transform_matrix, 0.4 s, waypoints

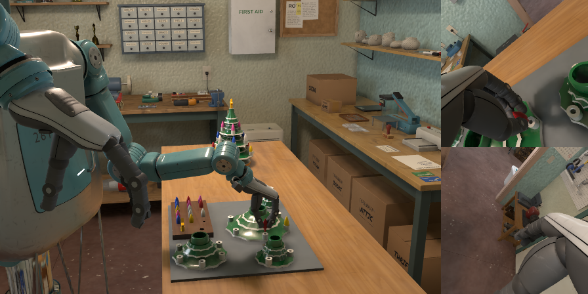R 429 -371 413, 0 0 -100, 100 0 0, 96, tips 15 -12 123, 21 106 124, 4 106 125. L 483 365 63, 0 0 -100, -81 -58 0, 3, tips 15 -38 124, 24 -57 126, 5 -54 124. Base. Camera 707 -797 619, -28 92 -28, 96 28 -2
right matrix: -0.001 1.000 0.000 0.429 1.000 0.001 -0.001 -0.371 -0.001 0.000 -1.000 0.413; gripper: 0.096; thumb: 0.015 -0.012 0.123; index: 0.021 0.106 0.124; middle: 0.004 0.106 0.125
left matrix: 0.582 -0.813 0.000 0.483 -0.813 -0.582 0.000 0.365 0.000 0.000 -1.000 0.063; gripper: 0.003; thumb: 0.015 -0.038 0.124; index: 0.024 -0.057 0.126; middle: 0.005 -0.054 0.124
base: 0.000 0.000 0.000

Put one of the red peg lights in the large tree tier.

left matrix: 0.582 -0.813 0.003 0.483 -0.813 -0.582 -0.001 0.365 0.003 -0.002 -1.000 0.053; gripper: 0.000; thumb: 0.016 -0.049 0.120; index: 0.022 -0.050 0.123; middle: 0.005 -0.050 0.122
base: 0.000 -0.001 0.000
